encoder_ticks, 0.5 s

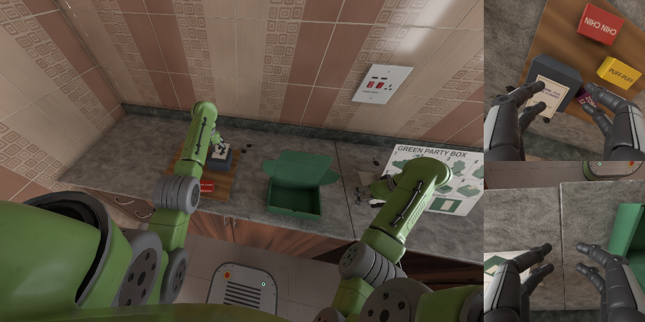R joints 32 -16 84 44 54 -134 -71, 473 -420 1024, 14 0 -99, 0 100 0, 35, tips 18 -26 147, 18 25 147, -18 26 146, -18 -25 146. L joints 6 4 86 13 37 -119 -28, 592 261 1030, 11 6 -99, -46 89 0, 60, tips 19 38 147, 18 -38 147, -18 -38 146, -18 38 147. Torso joints 793. Base. Head 12 52. Camera 107 15 1632, 60 12 -79, 20 -98 0
2411,1869,3009,2548,2662,523,1243,35,18,-26,147,18,25,147,-18,26,146,-18,-25,146,2114,2091,3030,2194,2474,699,1724,60,19,38,147,18,-38,147,-18,-38,146,-18,38,147,793,0,0,2048,2179,2641

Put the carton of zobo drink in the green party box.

2412,1867,3010,2548,2663,522,1243,35,18,-25,147,18,26,146,-18,26,147,-18,-25,146,2205,2369,2775,2109,2375,795,1941,63,19,40,147,18,-40,147,-18,-40,146,-18,40,147,793,0,0,2048,2179,2641
